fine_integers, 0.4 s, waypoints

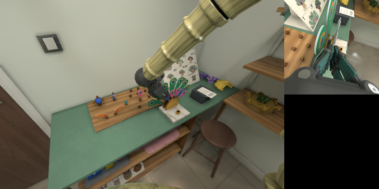R 664 -140 162, 35 -56 -75, -86 -52 -1, 2. Base. Head 0 39. Camera 136 0 597, 78 0 -63, 0 -100 0
66361,-13973,16155,23147,-13133,8768,203,0,0,0,-20,6792

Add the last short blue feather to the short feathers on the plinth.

66406,-14033,16059,23206,-13153,8682,1300,2,4,-11,-15,6794
